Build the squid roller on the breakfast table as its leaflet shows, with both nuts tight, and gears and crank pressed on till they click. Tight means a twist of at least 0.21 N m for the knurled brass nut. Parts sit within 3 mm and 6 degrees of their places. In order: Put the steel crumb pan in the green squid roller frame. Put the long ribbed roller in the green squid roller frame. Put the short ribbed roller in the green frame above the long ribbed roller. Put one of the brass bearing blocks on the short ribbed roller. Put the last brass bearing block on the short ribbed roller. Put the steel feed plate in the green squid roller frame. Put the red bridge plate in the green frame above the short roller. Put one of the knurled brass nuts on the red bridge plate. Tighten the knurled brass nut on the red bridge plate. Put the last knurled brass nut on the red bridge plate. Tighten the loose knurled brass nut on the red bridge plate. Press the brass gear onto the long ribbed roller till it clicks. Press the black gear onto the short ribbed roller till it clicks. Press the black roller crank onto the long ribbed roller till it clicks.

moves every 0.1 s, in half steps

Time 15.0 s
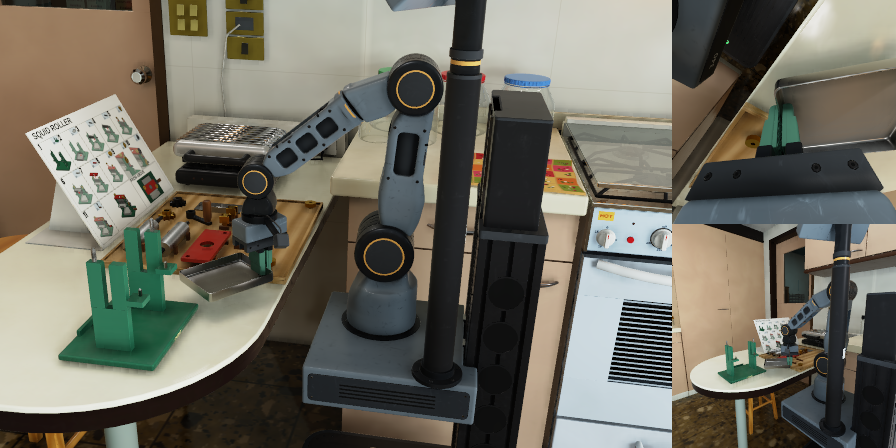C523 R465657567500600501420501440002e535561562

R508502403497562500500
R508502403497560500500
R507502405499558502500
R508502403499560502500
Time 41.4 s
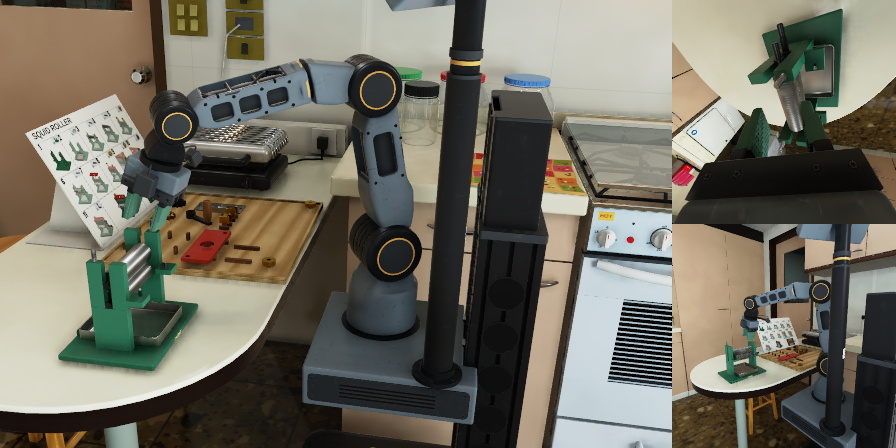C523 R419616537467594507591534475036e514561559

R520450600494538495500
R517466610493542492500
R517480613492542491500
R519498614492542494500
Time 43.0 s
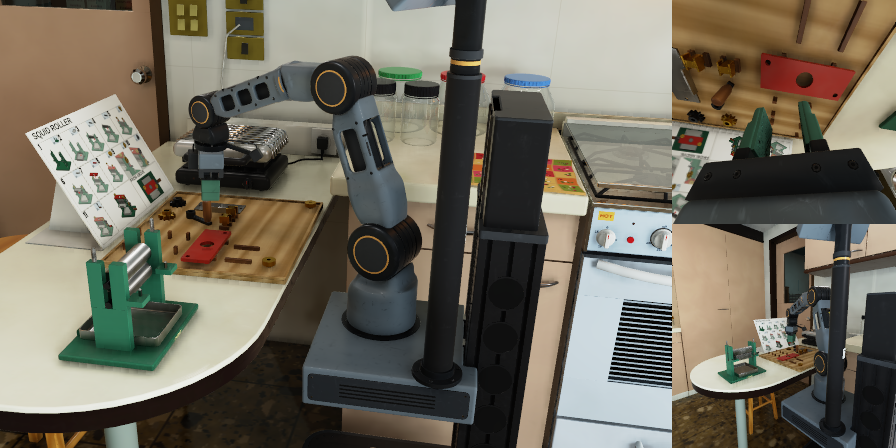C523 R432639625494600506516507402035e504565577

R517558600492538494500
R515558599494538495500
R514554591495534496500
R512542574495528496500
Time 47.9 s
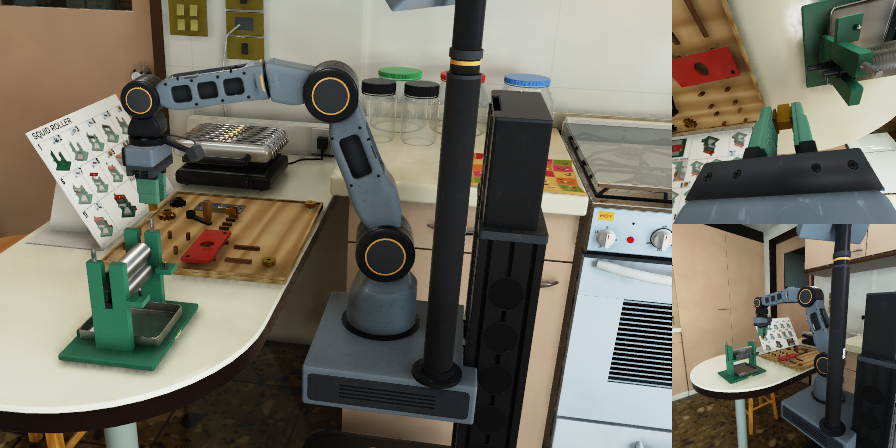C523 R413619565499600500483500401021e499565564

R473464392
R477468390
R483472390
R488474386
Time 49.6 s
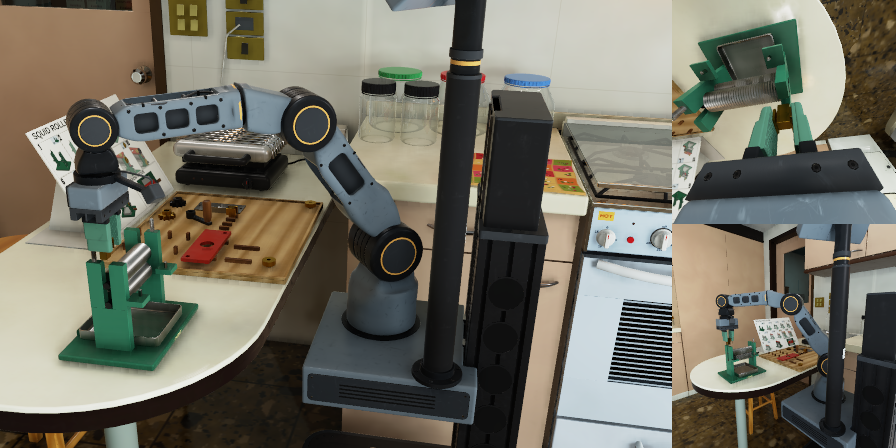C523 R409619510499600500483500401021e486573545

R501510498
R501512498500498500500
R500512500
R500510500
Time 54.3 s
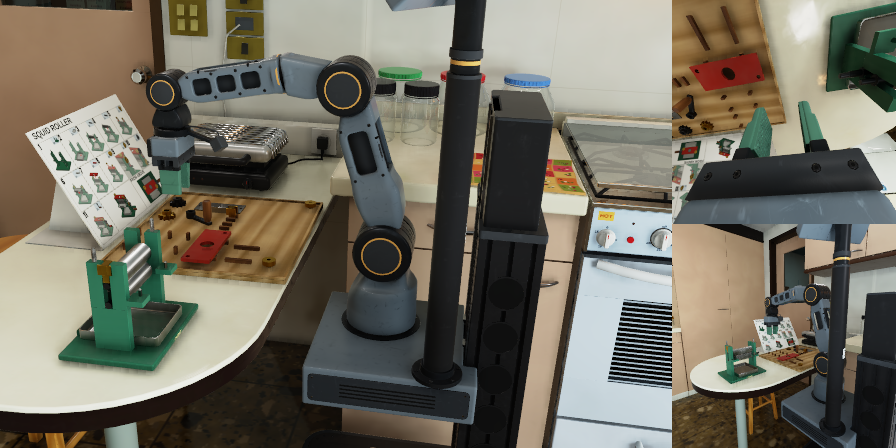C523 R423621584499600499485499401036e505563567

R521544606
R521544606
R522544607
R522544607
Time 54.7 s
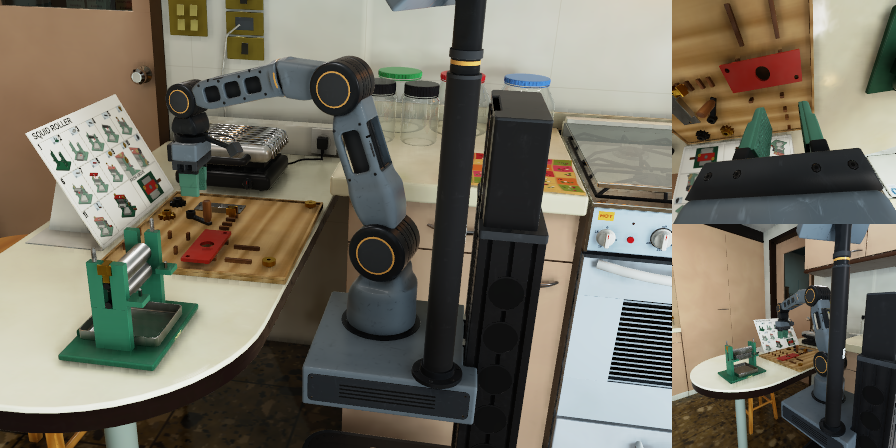C523 R427630607500600499485499401036e503564573

R521544606
R521542606
R521544608
R521544608
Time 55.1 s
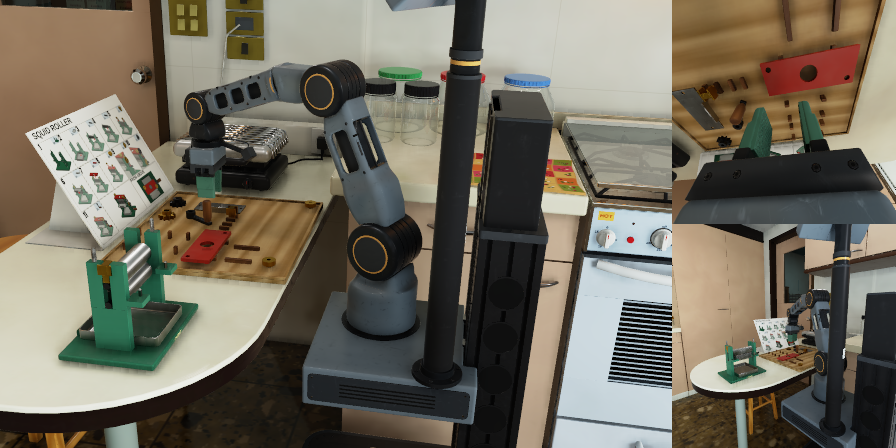C523 R431638626500600499485499401036e498568582

R521544606
R519542604
R519542602
R518540596503498500500
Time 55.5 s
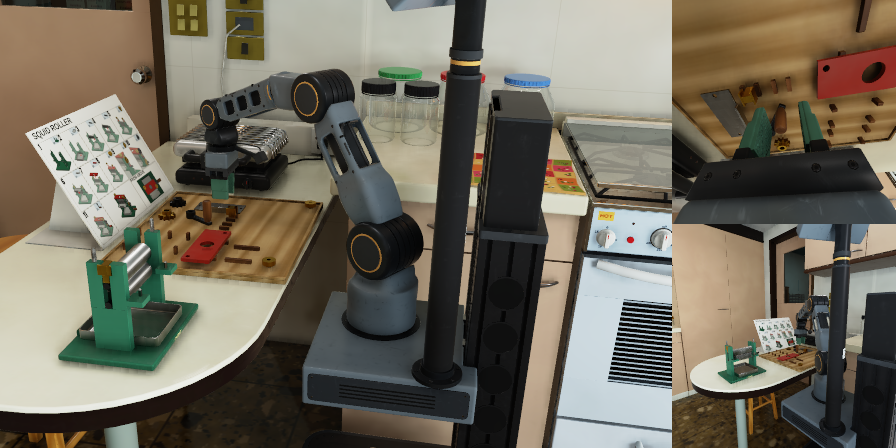C523 R435648651500600499485499401036e494575595

R515532576
R509524557
R504514531
hold
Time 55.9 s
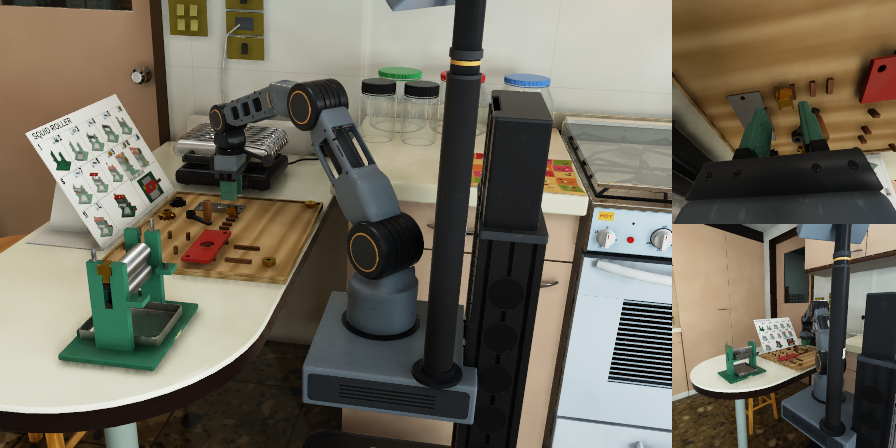C523 R437653663500600500486500401036e492580602

R500500500
hold
R500502500
R500514497500502500500
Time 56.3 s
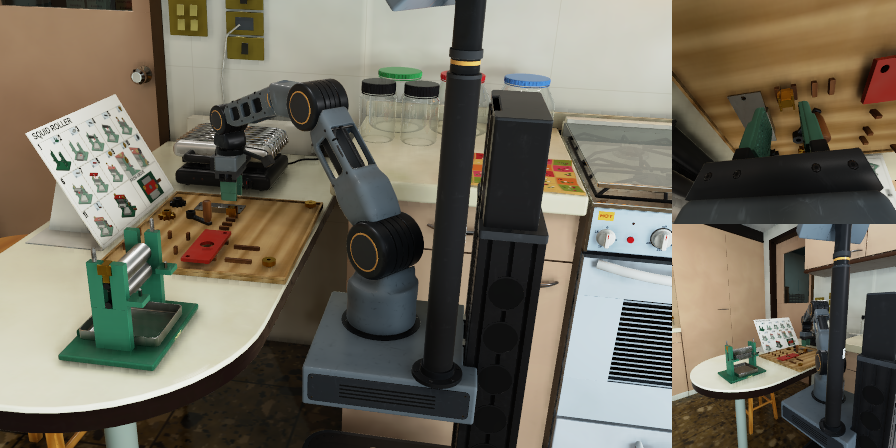C523 R437653663500600500486500401036e492580602

R499526494500504500500
R499532494
R501532496500502500500
R501530498
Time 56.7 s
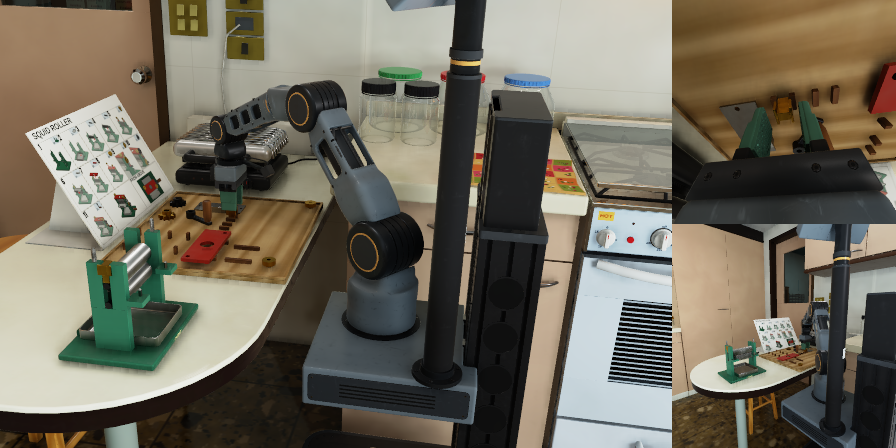C523 R437659663500600500484500401036e491581603

R500526500
R500514500
hold
hold
R500500500500500500464
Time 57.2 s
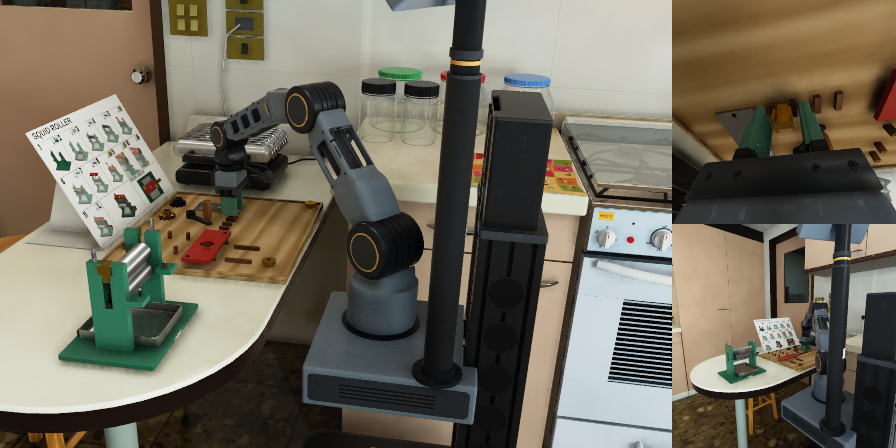C523 R437662662500600500484500401036e490582603

hold
hold
hold
hold
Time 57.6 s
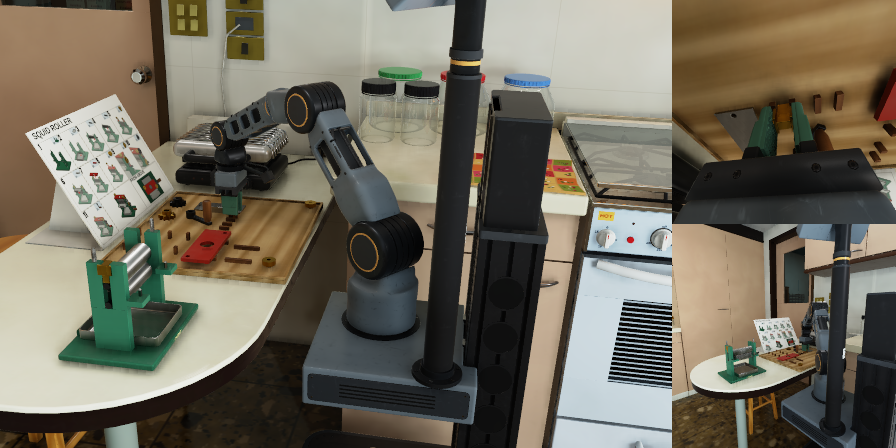C523 R437662662500600500484500401021e490582603

hold
hold
hold
R500478500
R500456497
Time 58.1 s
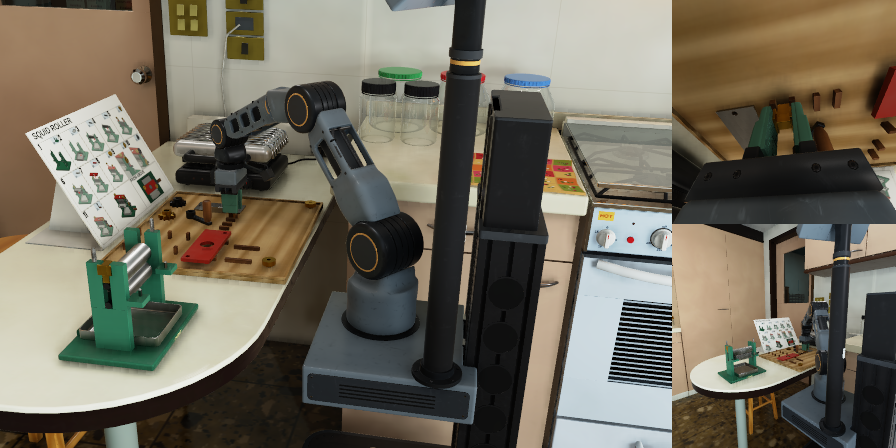C523 R438660662500600500484500401021e491581603

R495434484
R490426463
R486436432
R485454411
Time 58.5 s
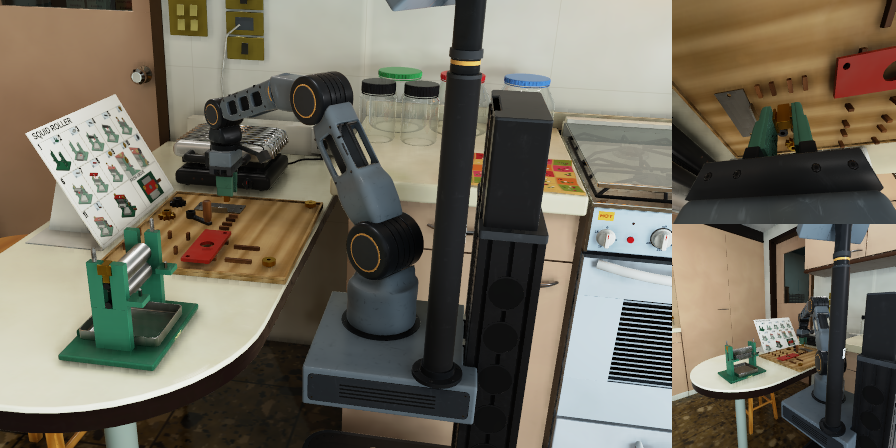C523 R436646652500600501484501401021e494575596

R482464401
R480464400
R480464397
R480464397
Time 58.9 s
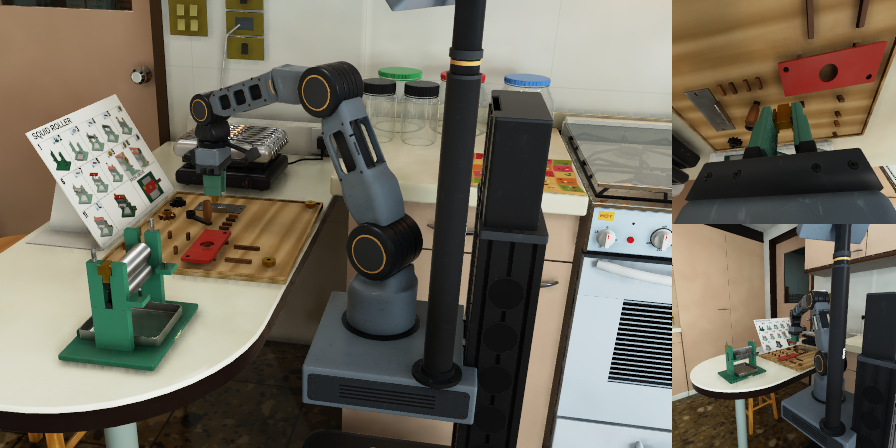C523 R432639631500600501484501401021e498568584

R480464397
R480464397
R480464397
R480464400
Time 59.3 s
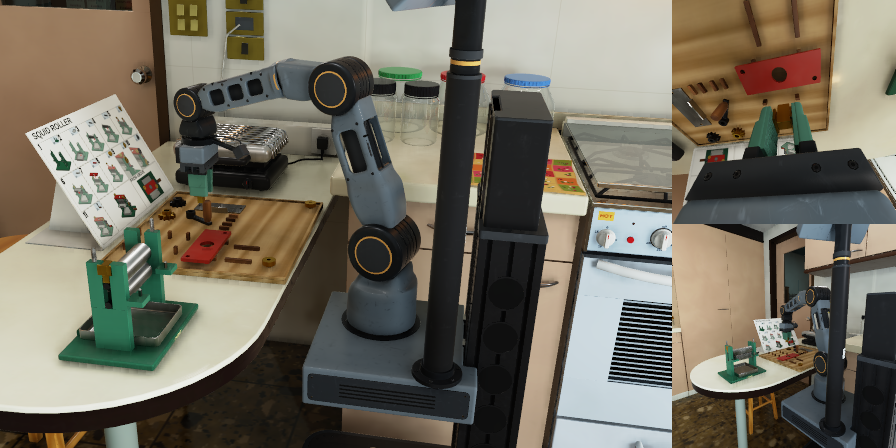C523 R428631609500600501484501401021e503565575

R480464400
R480464400
R478464396
R478464396
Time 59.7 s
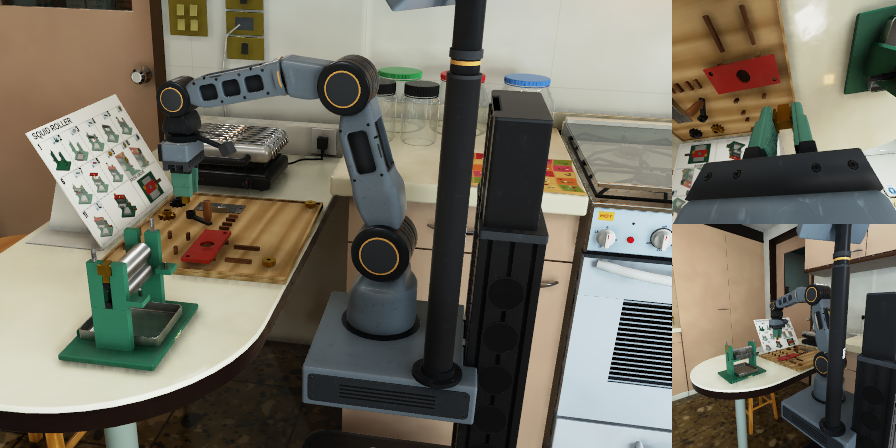C523 R425625591500600501484501401021e506563568

R480464400
R480464400
R479464399
R479466399
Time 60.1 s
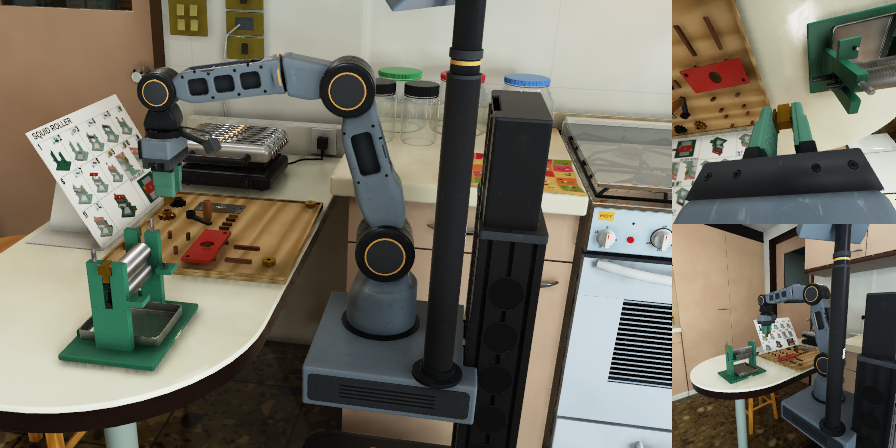C523 R421616567500600501484501401021e506563564

R479466399
R479470402500500500500
R477492415
R477520435
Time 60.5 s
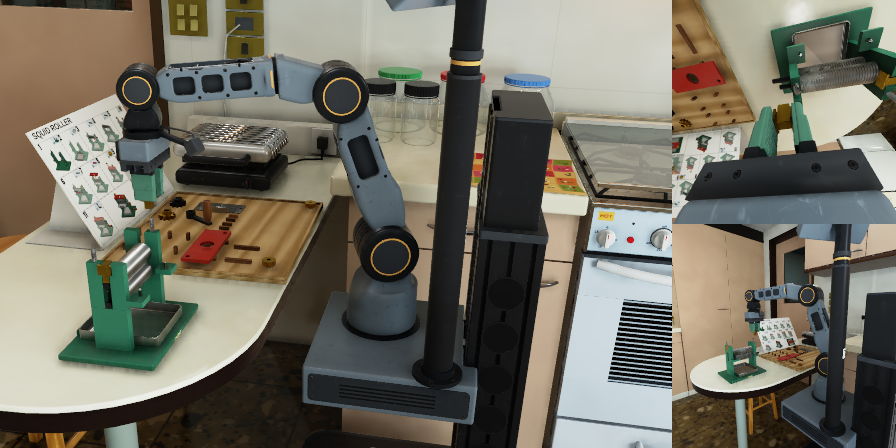C523 R417612547500600501484501401021e501564560

R479538464
R485540486
R493526500
R499510502
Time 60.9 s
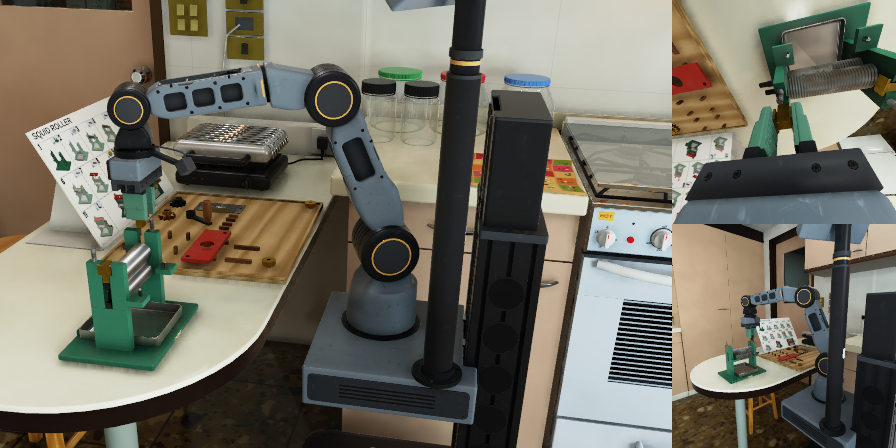C523 R414619544500600501484500401021e498566558

R500500503500500500500
hold
R500500500
R500504500
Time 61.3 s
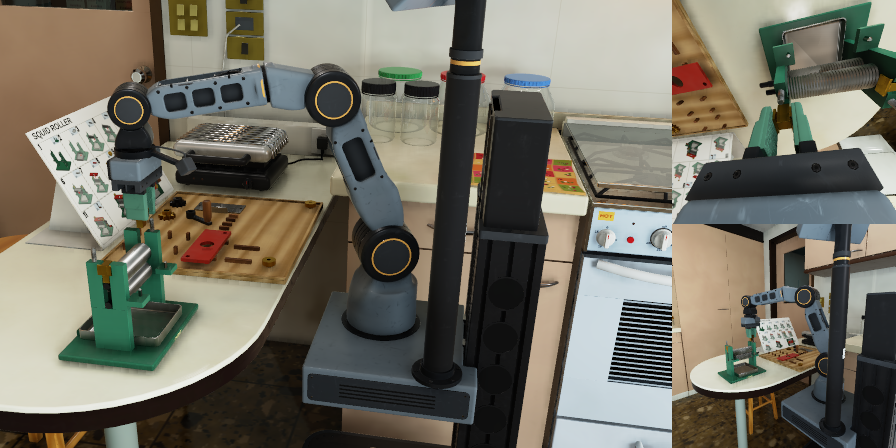C523 R414619545500600501484501401021e498566558

R500508500
R499512502
R499512502
R500512500
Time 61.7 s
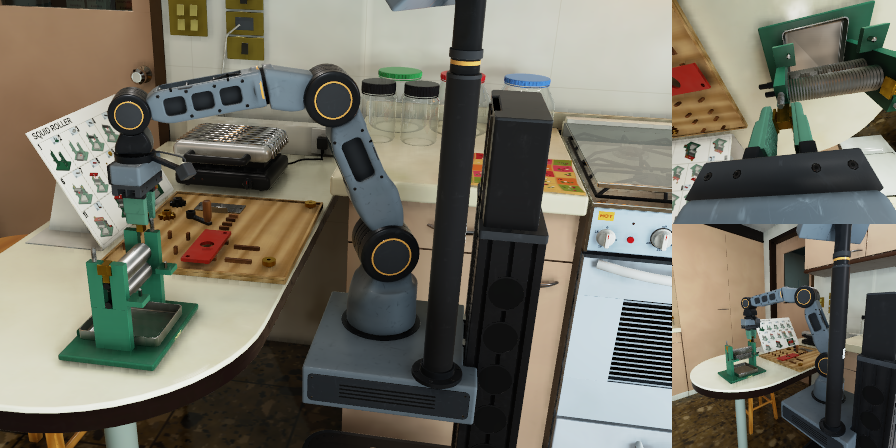C523 R414622545500600501484501401021e498566558

R500512500
R500512500
R500510500
R500510500
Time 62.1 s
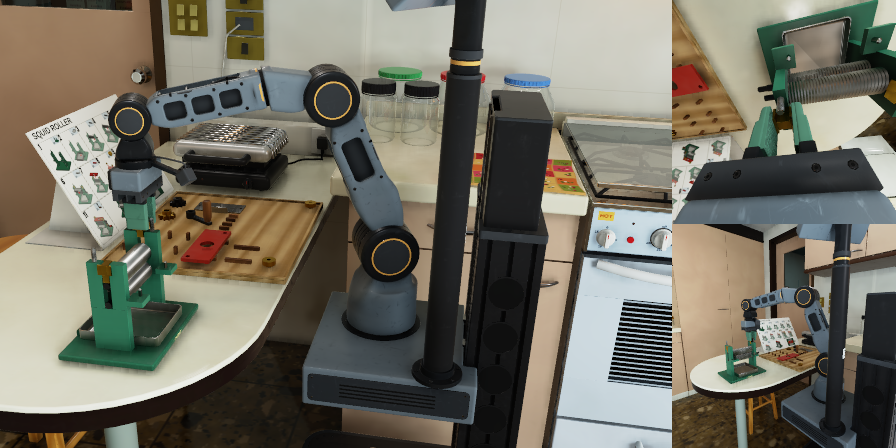C523 R414624545500600501484500401021e497566558

R500512500
R500512500
R500510500
R500510500
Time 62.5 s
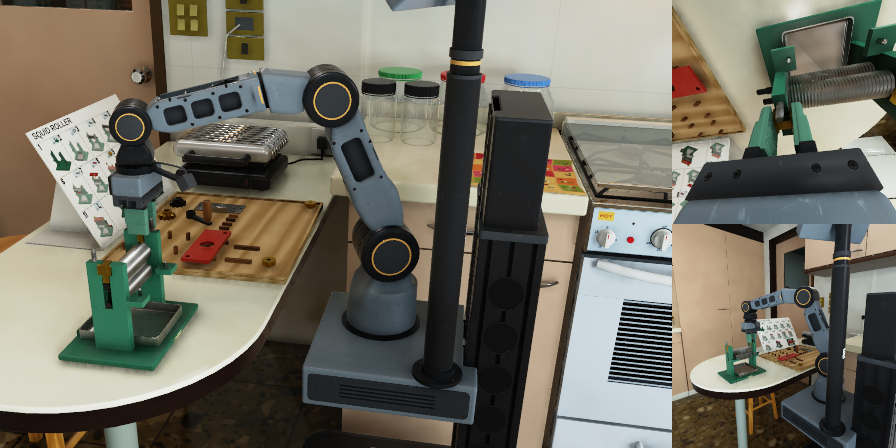C523 R414626545500600501484501401021e497566558

R502512501
R502512501
R500510500
R500508500
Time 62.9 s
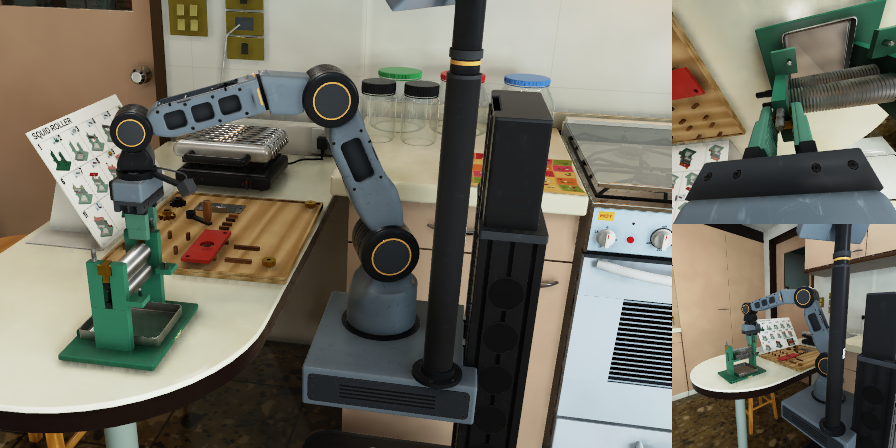C523 R414629545500600501484501401021e497566558

R500506500
hold
hold
R500500500500500500514
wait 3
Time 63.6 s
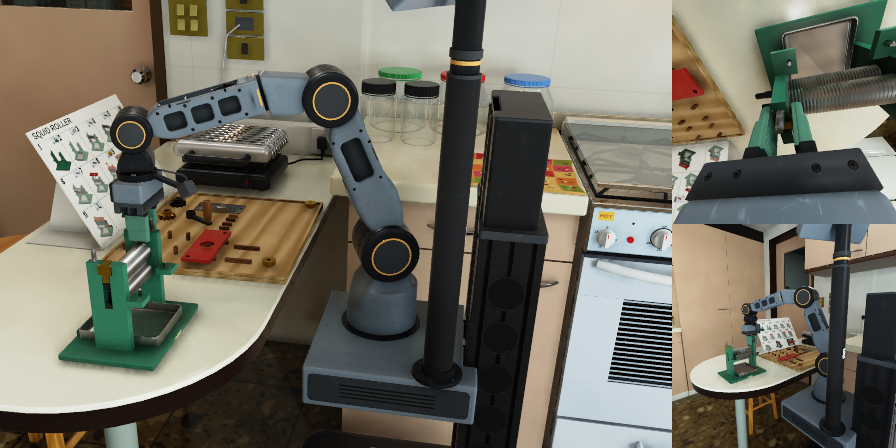C523 R414629545500600501484500401021e497566558

hold
hold
hold
hold
R500476500
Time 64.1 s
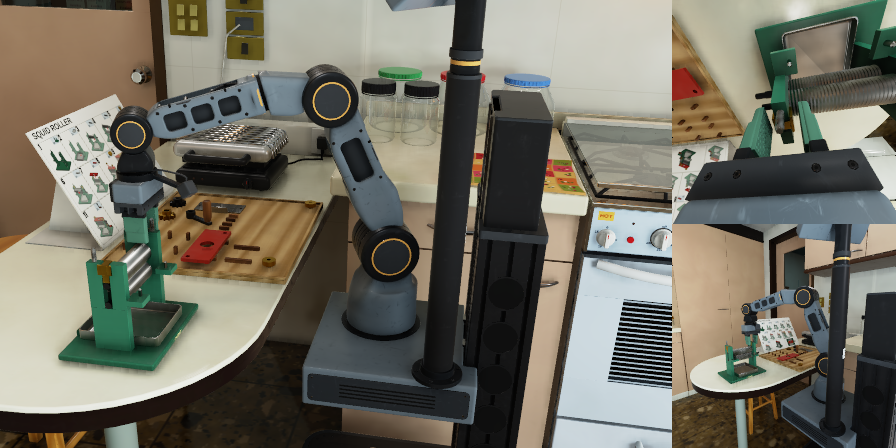C523 R414629545500600501484501401035e497566558

R499450502
R500422507
R503414520500500500485
R508442556
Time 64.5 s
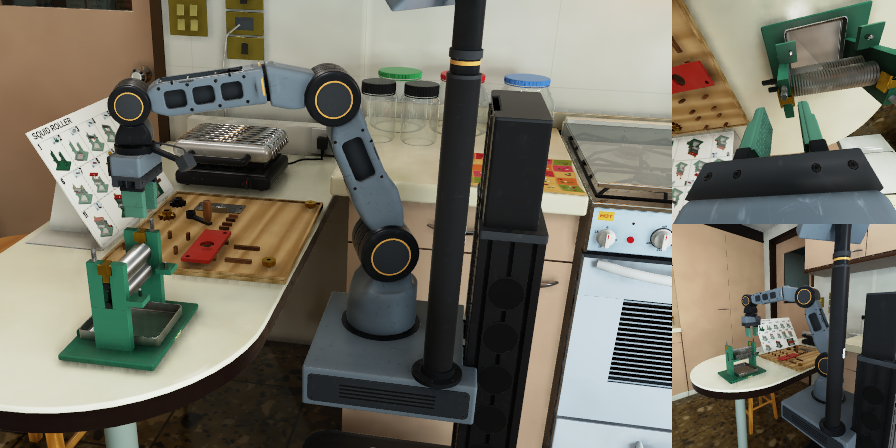C523 R414615546500600501484500401035e498565559

R511484591
R511512611
R513520615
R515522614
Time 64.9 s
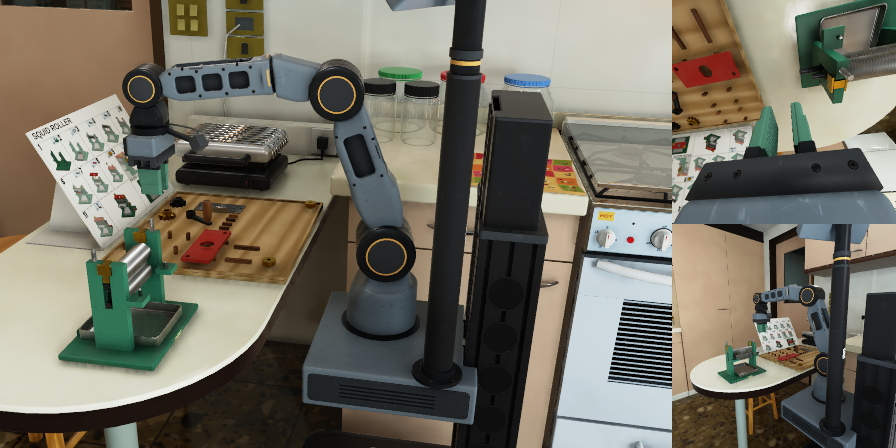C523 R416615568500600500484500401020e501564564

R515522614
R515522614
R515524614500500500500
R513524612
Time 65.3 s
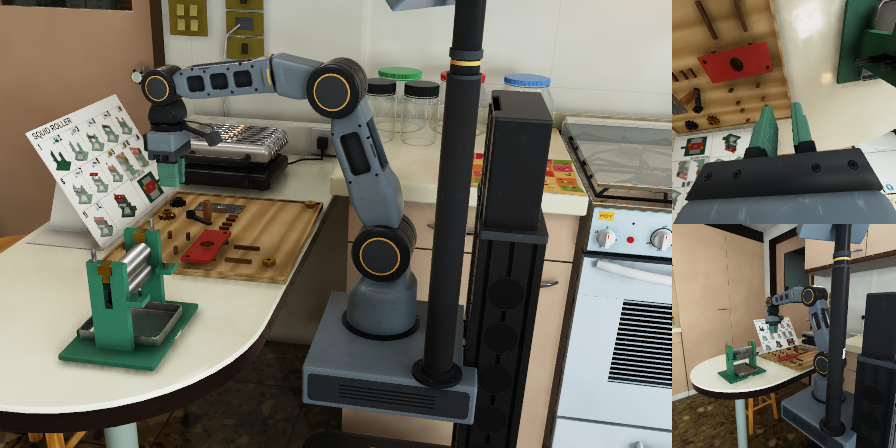C523 R419620591500600500484500401020e501565570

R513524612
R513524615
R513524615
R513528612
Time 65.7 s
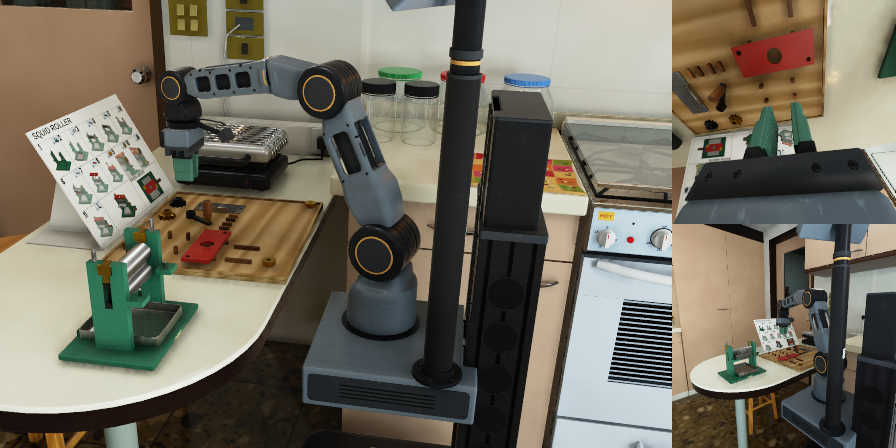C523 R421624615500600500484500401020e497567578

R513534612
R512538607
R512544607
R512548604
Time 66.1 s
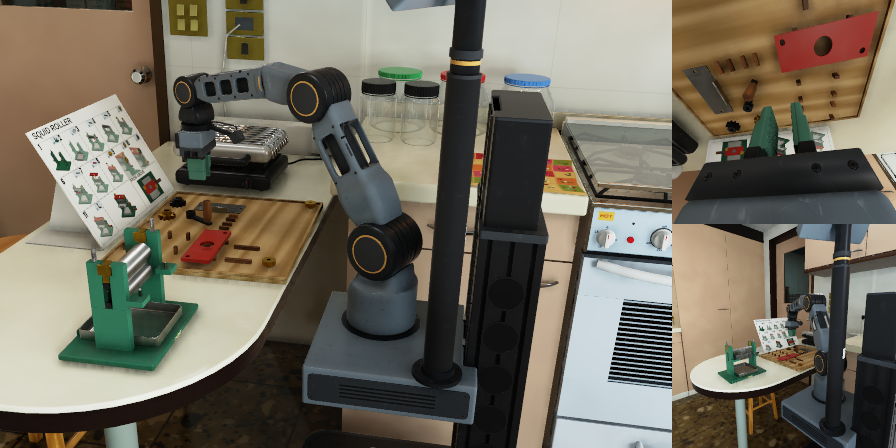C523 R424632638500600500484500401020e492573588

R512554604
R511560601
R511564596
R510566590
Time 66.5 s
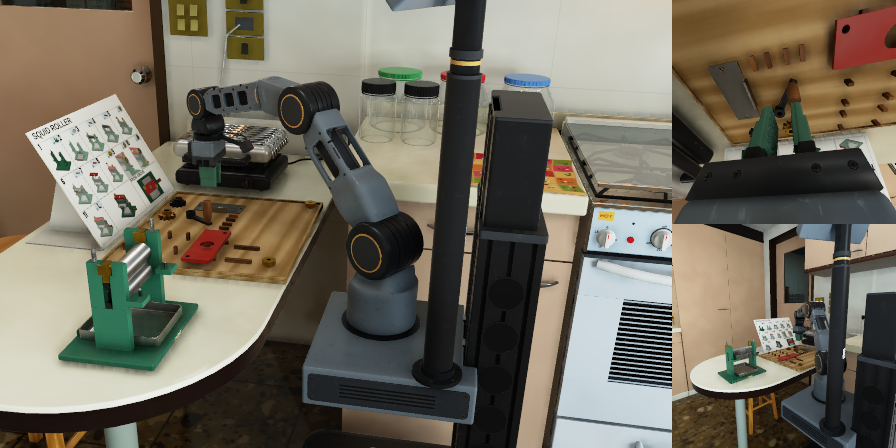C523 R426644659500600500484500401020e487583601

R509564582
R506554565
R505540546
R502520524
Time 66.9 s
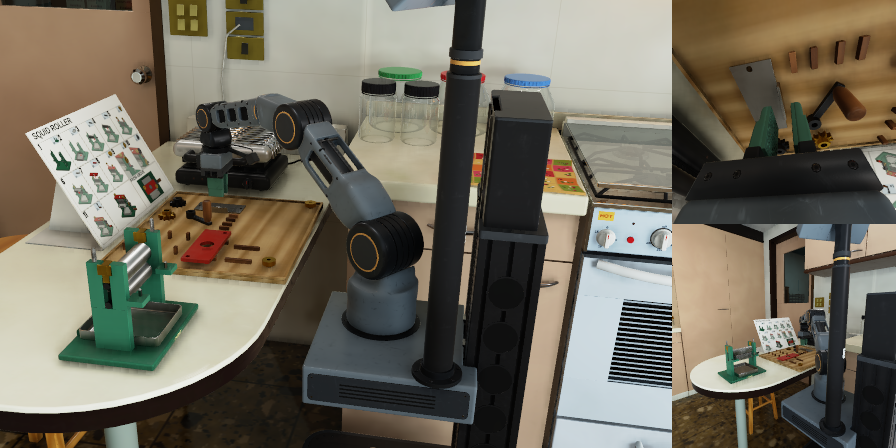C523 R428655673500600500484500401020e484593611

R500506507
R499500502500500500500
hold
hold
